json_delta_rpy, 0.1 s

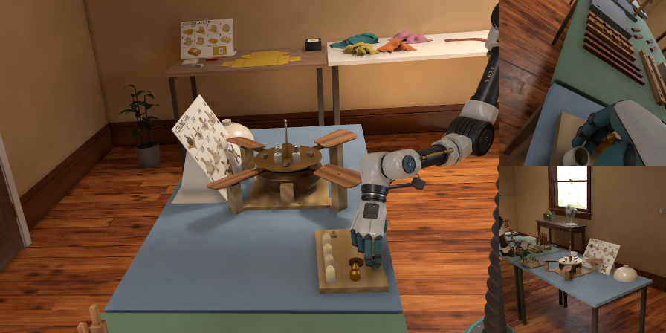R 580 -187 807, 0 0 -100, 87 50 0, 18, tips 16 32 124, 24 64 125, 6 64 125, -10 40 63, -21 39 56. Base. Camera 1442 530 1524, -54 -75 -38, -79 61 -9

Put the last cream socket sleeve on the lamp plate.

{"arm": {"position": {"x": -7.0, "y": -12.8, "z": 15.3}, "rotation": {"roll": -0.3, "pitch": 0.0, "yaw": -4.3}, "grip": 0.03}}
